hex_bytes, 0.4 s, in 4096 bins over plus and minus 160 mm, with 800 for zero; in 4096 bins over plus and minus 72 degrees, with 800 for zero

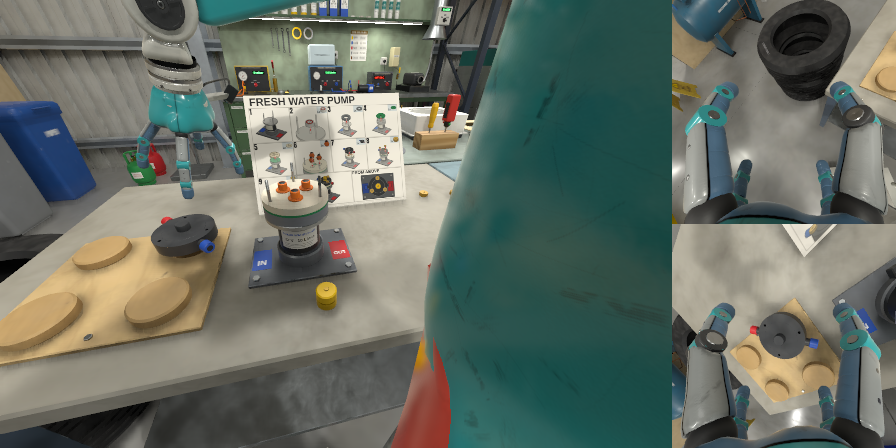R -248 141 380, -26 95 17, 26 24 -94, 126, tips 0 -72 123, 72 0 123, 0 72 123, -72 0 123. L -483 40 -156, -63 71 33, 15 -30 94, 122, tips 0 68 123, 68 0 123, 0 -67 124, -68 0 123. Base. Head -58 35. Camera 324, 0 57 82, 100 0 0

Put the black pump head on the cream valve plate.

6FF8139A176588E83200080080080080080080080080080080080080080080080080080080006B800800800800800800800800800800800800800800800800800
